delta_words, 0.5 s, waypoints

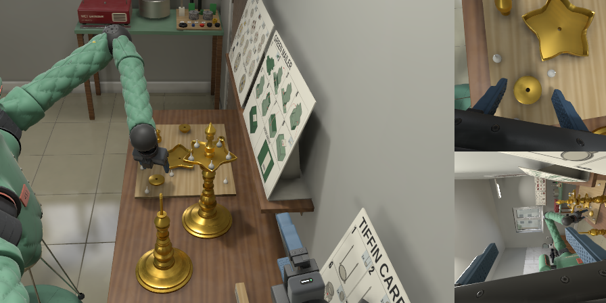R 123 553 498, -20 -7 98, 14 99 10, 110. L -202 1010 1250, 10 91 41, 97 0 -23, 73. Camera 1087, 3 59 80, 100 -5 0

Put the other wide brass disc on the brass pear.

R right 0 L down 49 away 1 tipaway 0
